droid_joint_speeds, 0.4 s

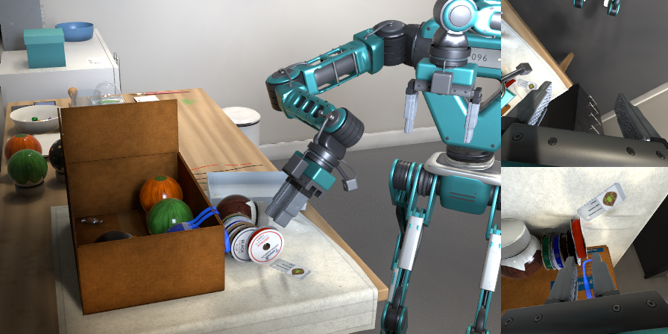R joints 69 38 -74 89 33 -90 86, 600 -273 103, 51 -40 -76, 62 78 0, 25. L joints 110 6 -91 71 -71 98 -114, 472 -19 280, 0 0 -100, 0 100 0, 94. Torso joints 111. Camera 1571 145 653, -82 -41 -39, -45 89 1

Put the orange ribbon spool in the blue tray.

[0.00, 0.02, 0.00, 0.02, 0.00, -0.01, 0.00, 0.74, 0.00, 0.00, 0.00, 0.00, 0.00, 0.00, 0.00, 0.00, 0.000]
